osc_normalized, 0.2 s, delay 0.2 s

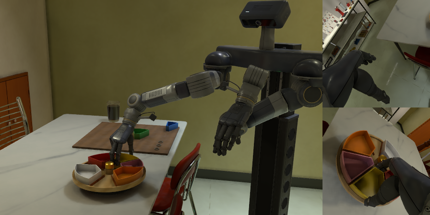R 546 -319 76, 0 -1 -100, 98 21 0, 84, tips 15 -2 125, 24 97 126, 7 97 125, -10 42 56, -22 42 51. L 493 145 243, 0 0 -100, -100 -1 0, 96, tips 15 12 123, 21 -106 124, 4 -106 125, -12 -107 122, -28 -104 102. Base. Camera 1372 729 627, -68 -69 -25, -71 70 1

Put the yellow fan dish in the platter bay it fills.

[0.000, 0.000, 0.000, 0.000, 0.000, 0.000, -0.85, 0.000, -0.030, -0.002, -0.001, 0.013, 0.000, 0.000, 0.023, 0.000, 0.000, 0.000, 0.000, 0.000, 0.000, 0.000, 0.000, 0.000, 0.000, 0.000, 0.000, 0.000, -1.00, 0.000, 0.000, 0.000, 0.000, 0.000, 0.000, 0.000, 0.000, 0.000, 0.000, 0.000, 0.000, 0.000, 0.000, 0.000, 0.000, 0.000, 0.000]
